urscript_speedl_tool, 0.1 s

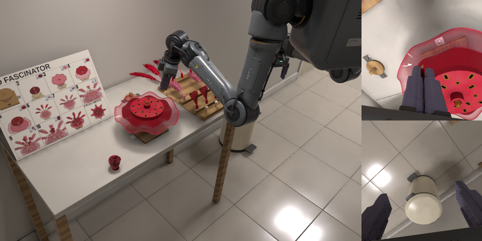R 544 881 1474, 0 100 0, -97 0 -23, 94. L -29 735 1119, -22 98 4, 8 5 -100, 6. Base. Camera 1703, 3 63 77, 100 -5 0

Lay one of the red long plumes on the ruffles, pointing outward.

speedl(in_tool([0.000, 0.000, 0.000, 0.00, 0.00, 0.00]), a=5) # right
rq_move(0) # right
speedl(in_tool([-0.205, 0.152, -0.030, -0.15, -0.14, -1.01]), a=5) # left
rq_move(236) # left
set_base([0.000, 0.000, 0.00])
